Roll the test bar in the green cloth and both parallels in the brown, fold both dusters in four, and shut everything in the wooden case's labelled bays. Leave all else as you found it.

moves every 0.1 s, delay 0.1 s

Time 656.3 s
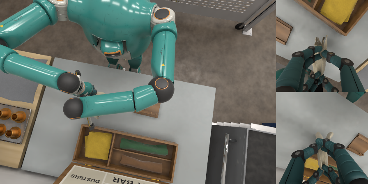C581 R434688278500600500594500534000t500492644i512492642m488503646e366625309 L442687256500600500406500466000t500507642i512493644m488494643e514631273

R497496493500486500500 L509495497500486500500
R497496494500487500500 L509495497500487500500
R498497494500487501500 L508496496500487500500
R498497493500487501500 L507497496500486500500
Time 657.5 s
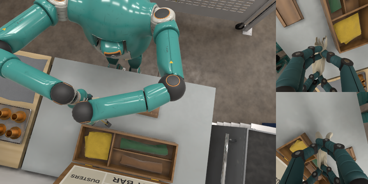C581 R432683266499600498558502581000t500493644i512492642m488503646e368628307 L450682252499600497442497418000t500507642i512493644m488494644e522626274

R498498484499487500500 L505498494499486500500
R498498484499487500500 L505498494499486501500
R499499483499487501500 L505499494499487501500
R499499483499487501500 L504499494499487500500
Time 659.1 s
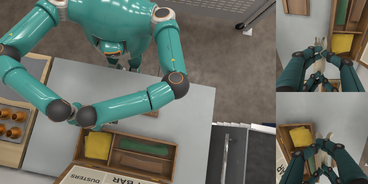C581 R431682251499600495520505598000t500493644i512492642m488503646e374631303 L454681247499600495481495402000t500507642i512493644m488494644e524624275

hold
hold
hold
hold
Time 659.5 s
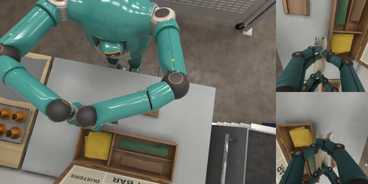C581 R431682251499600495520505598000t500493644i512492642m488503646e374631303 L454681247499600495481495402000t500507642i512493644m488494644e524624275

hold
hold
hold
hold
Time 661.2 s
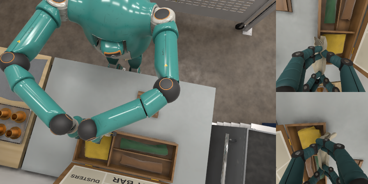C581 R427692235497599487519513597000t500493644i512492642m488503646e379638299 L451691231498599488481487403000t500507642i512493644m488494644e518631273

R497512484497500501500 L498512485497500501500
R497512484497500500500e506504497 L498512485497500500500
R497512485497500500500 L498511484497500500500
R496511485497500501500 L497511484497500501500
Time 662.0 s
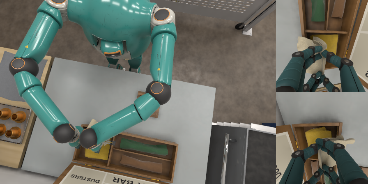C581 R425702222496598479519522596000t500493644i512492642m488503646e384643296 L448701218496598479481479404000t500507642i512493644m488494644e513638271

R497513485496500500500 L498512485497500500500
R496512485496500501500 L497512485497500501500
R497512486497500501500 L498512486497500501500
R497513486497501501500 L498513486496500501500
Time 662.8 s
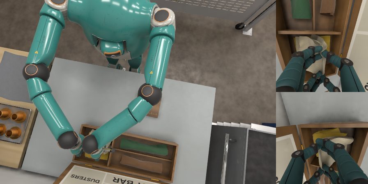C581 R422712209494595470518531593000t500493644i512492642m488503646e391652294 L446711206494595470481470407000t500507642i512493644m488494644e505647271

R498514488497500501500t500521488 L498513487497500501500
R497515488497500501500 L498514489497500501500
R497515489497500500500 L498515489497500500500
R498514490497500500500 L498514490497500500500
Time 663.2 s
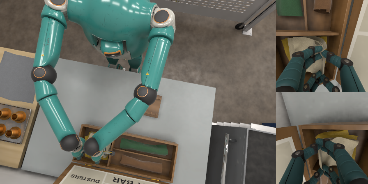C581 R421717205493594467518534592000t500493644i512492642m488503646e397656293 L445716201493594467482467408000t500507642i512493644m488494644e501652272

R498511492498500501500 L499511492
R499509494498500501500 L500508494498500500500
R499506496 L499505496
L500503498
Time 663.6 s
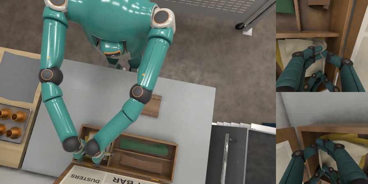C581 R420723201493593463518537591000t500493644i512492642m488503646e401660293 L444722197493593464482463409000t500507642i512493644m488494644e497657273

hold
hold
hold
R500502500 L500502500
R500504499 L500504500500500501500
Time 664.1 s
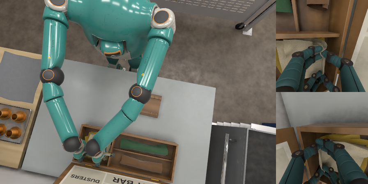C581 R420724200493593463518538591000t500493644i512492642m488503646e402661293 L444723196493593463482463409000t500507642i512493644m488494644e496657274

R500506499 L500506500
R501507500500501499500 L501507500
R500507501 L500507500
R500506500500500500500 L500506501
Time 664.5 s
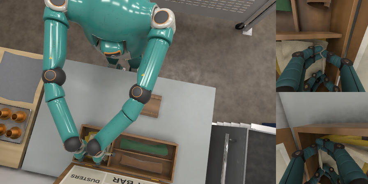C581 R420726200493593463518538591000t500493644i512492642m488503646e403662293 L444725196492593463482463409000t500507642i512493644m488494644e497659273

R500504500 L500504501
R501503501 L501503500
L500502500
R499501500
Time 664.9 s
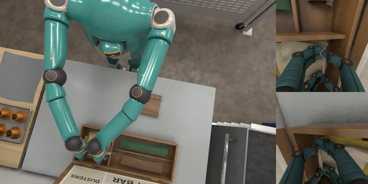C581 R421728200493593463519538591000t500493644i512492642m488503646e403663293 L444727196492593463482462409000t500507642i512493644m488494644e497660274

hold
hold
hold
R500501500 L500501501
R500501501 L501501502
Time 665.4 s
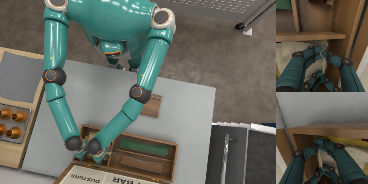C581 R420728200493593463519538591000t500493644i512492642m488503646e403663293 L444727197492593463482463409000t500507642i512493644m488494644e496660274

R500501503 L501501503
R500501504 L501500504
R501501505 L501500504
R501500504 L501500504
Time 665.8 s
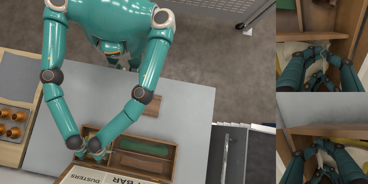C581 R421728202493593463519538591000t500493644i512492642m488503646e400663293 L444728198492593463482462409000t500507642i512493644m488494644e499659273

R501500504 L501500504
R500500503 L501500504
R500500502 L501501503
hold
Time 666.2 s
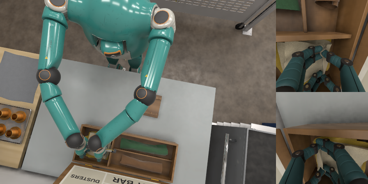C581 R421728203493593463519538591000t500493644i512492642m488503646e397663293 L445728200492593463482462409000t500507642i512493644m488494644e501658272

R500501501
hold
hold
hold
R500499499t500518489i500493495m500484491 L500499500t500484491i500512494m500511494
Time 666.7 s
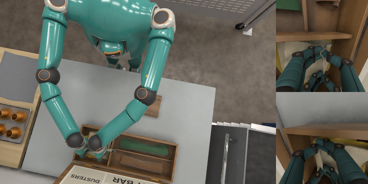C581 R421729203493593463519538591000t500493644i512492642m488503646e396663293 L445728200492593463482462409000t500507642i512493644m488494644e502658272

R499498498t500507496i500506500m500496497 L500498499t500494497i500503499m500502499
R499498498t500493501i500518503m500510500 L500498498t500507502i500493502m500492502
R500498498t500488502i500523504m500514501 L500498497t500512503i500489503m500488503
R500498498t500486502i500521504m500515501 L500498498t500513503i500488502m500487502
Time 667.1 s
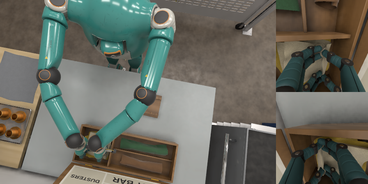C581 R421728203493593463519538591000t500492643i512500643m488508645e397662293 L445727199492593463482462409002t500510643i512490645m488491645e501657272

R500498498t500491502m500509501 L499498499t500508502i500493501m500492501
R500499498t500497501i500506501m500503501 L499498498t500502500i500497500m500497500
R500498498 L499499498
R500498498t500501500 L499499498
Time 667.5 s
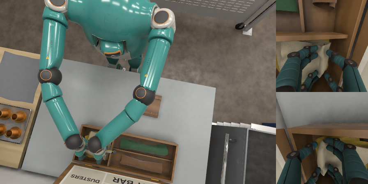C581 R421727202493593463518538591021t500480646i512517646m488518647e398662293 L445726199492593463482463409021t500520645i512482646m488481646e501658272

R500499498 L499498498
hold
hold
hold
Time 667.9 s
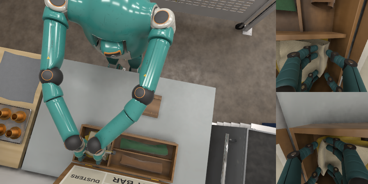C581 R420727201493593463519538591020t500481646i512518647m488518647e400662293 L444726198492593463482463409021t500519645i512482646m488481646e499658273

R500498497 L500498497
R499495495 L499496494
R499492494 L498493492
R498490494 L498490493
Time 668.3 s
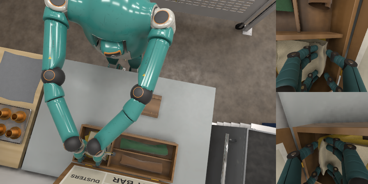C581 R420725200493593463519538591020t500481646i512518647m488518647e402662293 L444725196492593463482463409021t500519645i512482646m488481646e498658273

R499488495 L499487495
R500486497 L500486497
R501486500 L501486500
R500486502 L501486501
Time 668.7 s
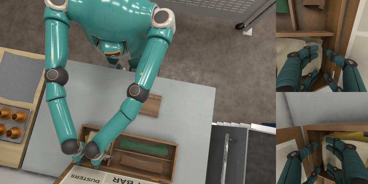C581 R420720198493593463518538591020t500481646i512518647m488518647e407660293 L444719195492593463482463409021t500519645i512482646m488481646e494657274

R500487504 L501487504
R501488507e483487499 L502489507
R502490508e483487500 L503490507
R503491508 L503491507
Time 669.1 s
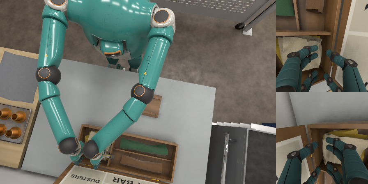C581 R420714200493593463519538591020t500481646i512518647m488518647e401656292 L444714197492593463482462409021t500519645i512482646m488481646e499652273

R502495507 L503495507
R501496505 L502496504
R501499503 L501499502
R500499501
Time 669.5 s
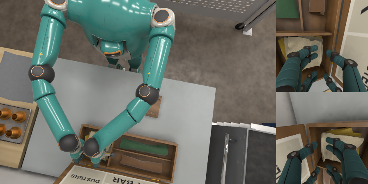C581 R422712203493593463519538591020t500481646i512518647m488518647e395653293 L445711199492593463482462409021t500519645i512482646m488481646e503649272

hold
hold
R501502502t500505500i500496500m500495500 L500502502t500497500i500504500m500504500
R502505504t500506500i500495500m500494500 L501504504t500496500
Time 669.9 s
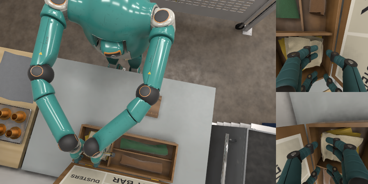C581 R421712203493593463519538591020t500481646i512518647m488518647e395652293 L445711199492593463482462409020t500519645i512482646m488482646e504649272

R502507506t500506500i500495500m500494500 L502507506t500496500i500505500m500504500
R503509507501500500500t500506500i500495500m500493499 L503508507t500496500i500505500m500505500
R502510506t500506500i500495500m500493499 L503509506t500496500i500505500
R502510505t500506500i500495500m500494500 L502510505t500496500i500505500m500505500
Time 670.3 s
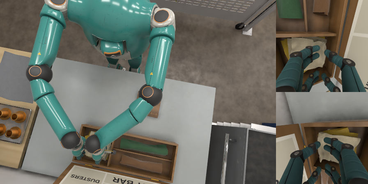C581 R423715206493593464519537591005t500489646i512512647m488510647e393653293 L446714202492593463482462409010t500514645i512487646m488487646e506649271

R501510503t500505500i500495500m500495500 L501511504t500496500i500505500m500505500
R501510502i500495500 L501511502t500496500i500505500m500505500
R501512502t500504498i500497499m500497499 L500512501t500496500i500505500m500505500
R500513501499499501500t500512494i500491496m500491496 L500512501499500500500t500496500m500504500
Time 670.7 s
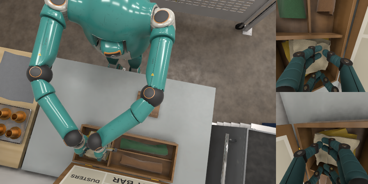C581 R423720207493593464519537591000t500494646i512506647m488505647e392655294 L447719203492593463482462409000t500509645i512493647m488492647e508650271

R500513500t500518490i500487493m500486493 L500512500t500498499i500502499m500502499
R500511500499500500500t500521488i500484492m500483491 L500511500499500500500t500490495i500508496m500508496
R500508498498500500500t500514492i500490495m500488494 L499509498t500482490i500515493m500515493
R499505495498500500500t500506497i500496498m500494497 L499505496498500501500t500481489i500516492m500516492
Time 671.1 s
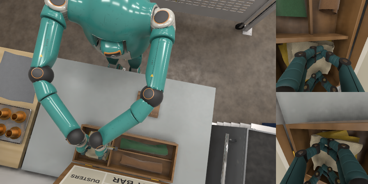C581 R423725207492592462518539591000t500499643i512503645m488503646e392658294 L447724203493592462482461410000t500505644i512497645m488497645e508653271

R498503491498500500500t500506497i500495498 L498503492497500501500t500488494i500510496m500509496
R498503488498500500500t500515491i500488494m500486493 L498503489497500500500t500495498i500504498m500504498
R498502488497500501500t500522486i500483491m500481490 L497502488498500500500t500502501i500499501m500498501
R498502489497501501500 L498501488498500501500m500499500
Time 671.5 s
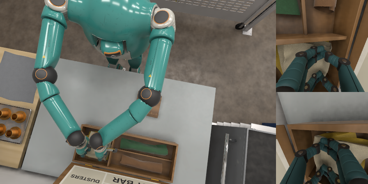C581 R422726203492591459517541589000t500499644i512503645m488502646e394660293 L446725199492591459482458411000t500504644i512498646m488498645e506655271

R498501489497500501500t500520487 L498501489497500501500t500492496i500507497m500507497
R498501489498500500500 L498501489497500500500t500482490i500515492m500514493
R498501490498500500500 L498500491498500500500t500478486i500518489m500518490
R498501492498500500500 L498500492498500500500i500517490
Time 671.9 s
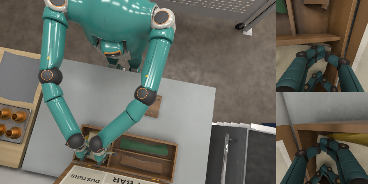C581 R421727198491590456517545588000t500500643i512503645m488502645e399662293 L445726194491589456483455412000t500502643i512499645m488498645e502658272

R499501494 L499500494t500481488m500516491
R500500496499500501500 L499500496499500500500i500516491
hold
R500500499
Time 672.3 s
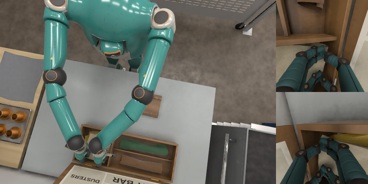C581 R421727196491589455517546587000t500500643i512503645m488502645e403664293 L445726192491589454483453413000t500501642i512499645m488499645e499659273

hold
hold
hold
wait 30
R500493500 L500493500
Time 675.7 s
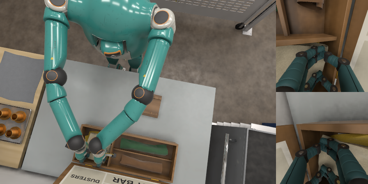C581 R421727196490589455517546587000t500500643i512503645m488502645e403664293 L445726192491588454483453413000t500501642i512499645m488499645e499659273

R500485501499500499500t500509493i500493496m500492495 L500486500t500489493i500509495m500508495
R499476503t500487501i500513501m500513501 L501478502t500506500i500493500m500493500
R499472505t500470502i500523501m500525501 L502475505t500519503i500485501m500482502
R498469510501500500500t500472503i500528502e481475501 L502473509501500500500t500520503i500484501m500481502
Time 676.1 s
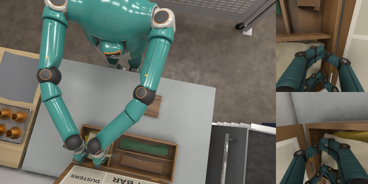C581 R421720197491588454517547586000t500495643i512507645m488506645e399660293 L445719193491588454483453413000t500504642i512496645m488496644e501656272

R496471515502500500500t500477502i500521501m500522501 L502476513502500500500i500485502
R494473519502500499500 L501478516503500500500
R492474521502500499500 L501479517503500500500
R490474519 L500479517502500500500e511479501
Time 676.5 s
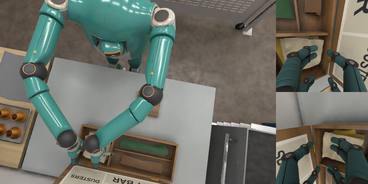C581 R419707203492589455518546587048t500467646i512532646m488531647e389650294 L445709199491590457482456412025t500522645i512480646m488479647e507647271

R490474516501501500500 L500481516502501500500
R490476514500503500500 L500482515502502499500i500499500
R488477513499504501500 L500483514502503499500
R486476513499504501500 L499483514501504500500
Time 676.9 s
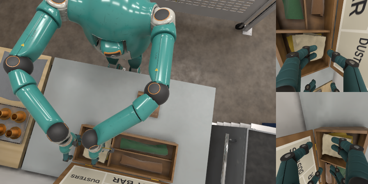C581 R415696210490589455520546587050t500466646i512533646m488533647e379642298 L445700205491591459480458412027t500522645i512479647m488478647e511639272

R485477512499504500500 L499484514501504500500
R484476512498504500500e483483511 L498483514501504500500
R482478513498504501500e484483512 L498484514501504500500
R480478513499504501500 L497485514501504499500
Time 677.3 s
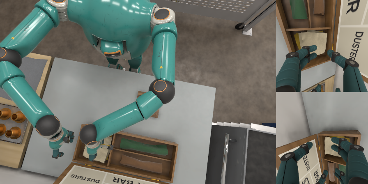C581 R408686216487588454525548584050t500466646i512533646m488533647e372636302 L445693211488591460475459412027t500522645i512479647m488478647e515634272

R480477512499503501500 L497484514501504499500
R479479512499503501500 L496487514502504500500
R477479511498504501500 L496486513501504500500
R475479511498504500500 L496487514501504500500
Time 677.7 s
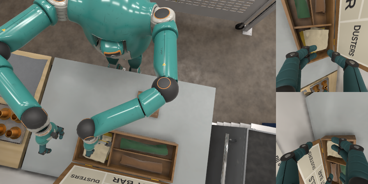C581 R399677221483586452529550581050t500466646i512533646m488533647e364630308 L443687218486592462470460414027t500522645i512479647m488478647e517630273

R474480511499504500500 L495488514501503500500
R472481510499504501500 L495489513501503500500
R472481509498504501500 L494489513501504499500
R475484507498503501500e488491515 L495492511501504499500
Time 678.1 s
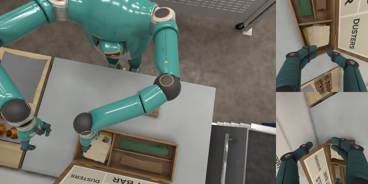C581 R387668226480585451533553578050t500466646i512533646m488533647e357626315 L441682224485592464465461415027t500522645i512479647m488478647e518626274

R478487506499503500500 L495493510501503500500
R483491504499503500500 L497495507501502500500
R488494502 L498497504
R494497501 L499499502
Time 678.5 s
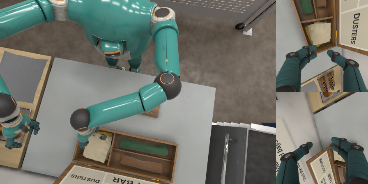C581 R378663228478584450536555576050t500466646i512533646m488533647e353624320 L440679227484593466461462416027t500522645i512479647m488478647e518625275

hold
L500500500
hold
B500500501
B499502511
B498506528
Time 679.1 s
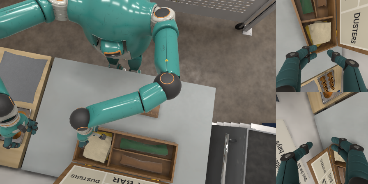C581 R377662228477584450536555576050t500466646i512533646m488533647e352624321 L440679228484593466461462416027t500522645i512479647m488478647e518624275

B497510545
B497513556
B497514560
B497512555
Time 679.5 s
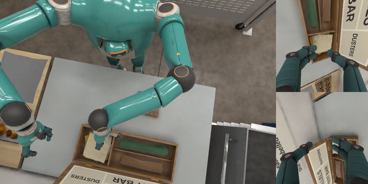C581 R399663219484584448527554579050t500466646i512533646m488533647e363624308 L461679226488593464471462412027t500522645i512479647m488478647e533624282

B497509541
B498505523
hold
R499501500500500500500
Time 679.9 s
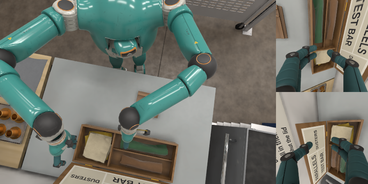C581 R423662212490584446517554582050t500466646i512533646m488533647e376624296 L483679227492593463482462409027t500522645i512479647m488478647e549624292

R499501499
hold
hold
hold
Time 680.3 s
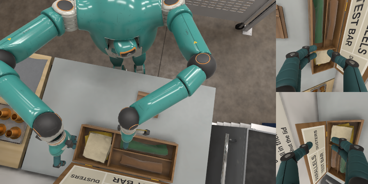C581 R423663212490584446517554582050t500466646i512533646m488533647e376624296 L483679227493593463483462409027t500522645i512479647m488478647e548624292

hold
hold
R498501494499500500500t500498500i500502500m500502500
R496502488
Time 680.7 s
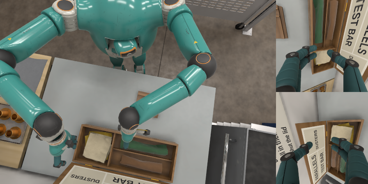C581 R423663212490584446516555582050t500466646i512533646m488533647e376624296 L483679227493593463483462409027t500522645i512479647m488478647e548624292

R494503482498500501500
R493504477497500501500
R492505474496500501500
R491505473496500501500
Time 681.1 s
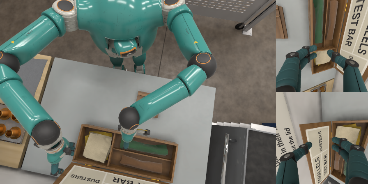C581 R420664203489582444516557580053t500464646i512534646m488534647e378626294 L483679227493593463483462409027t500522645i512479647m488478647e548624292

R492505473496500501500
R493504474496500501500
R493505473497500500500
R493505473497500500500
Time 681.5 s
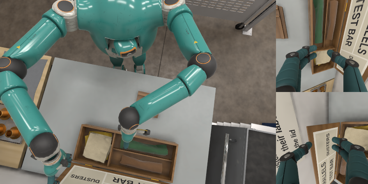C581 R417666192488579439515562577053t500464646i512534646m488535647e383629290 L483679227493593463483462409027t500522645i512479647m488478647e548624292

R493505473496500501500
R494506475496500501500
R496507478
R497507481500500500500
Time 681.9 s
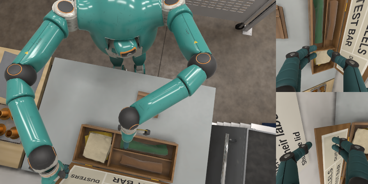C581 R414668181487576436515565575053t500464646i512534646m488535647e389634286 L483679227493593463483462409027t500522645i512479647m488478647e548624292

R498507486
R498506491
R499503496500500500500
hold
